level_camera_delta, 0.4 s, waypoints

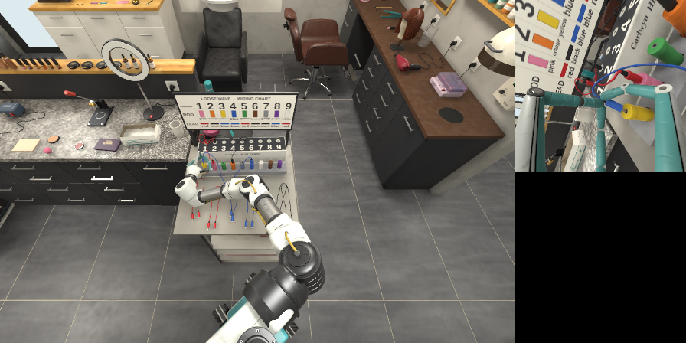R -311 1023 762, 11 30 95, -14 95 -29, 1, tips 0 0 167, 13 0 170, -6 5 167. Base. Head -42 57. Camera 2043, 0 85 53, 100 0 0

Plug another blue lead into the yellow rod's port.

R498500489500500500499t500503499i490501495m505495498 B500501500 E500500
